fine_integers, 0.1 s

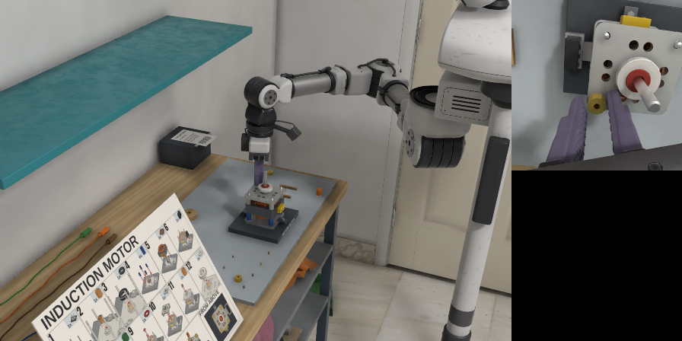R 650 -20 940, 0 1 -100, -33 94 1, 21. Base. Camera 102 1380 1733, 33 -83 -46, -93 -38 2
64965,-2014,94003,-5326,30907,101,2085,0,0,0

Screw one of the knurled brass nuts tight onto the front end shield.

64968,-2015,94003,-10099,29704,113,885,-13,8,-1
